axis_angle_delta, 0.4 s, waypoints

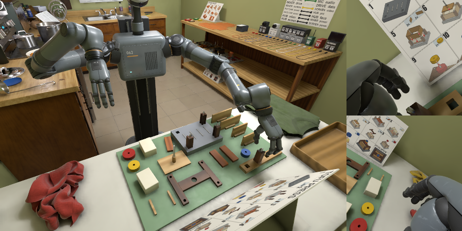R 494 -205 307, 0 0 -100, 100 0 0, 96, tips 17 -13 122, 29 106 123, 6 107 125, -18 107 121. L 774 363 118, 0 0 -100, -98 -18 0, 50, tips 16 -14 123, 27 -80 125, 6 -80 125, -13 -40 67. Camera 1155 -154 672, -76 25 -60, 31 95 0

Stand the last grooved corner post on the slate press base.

right position: 0.0 0.0 0.0
left position: -0.1 -0.1 -1.7; rotation: -0.40 0.33 -0.86 0.2; gripper: 4.1; thumb: 0.0 -0.5 0.0; index: 0.0 0.5 0.0; middle: 0.0 0.6 0.0; ring: 0.0 0.0 0.0
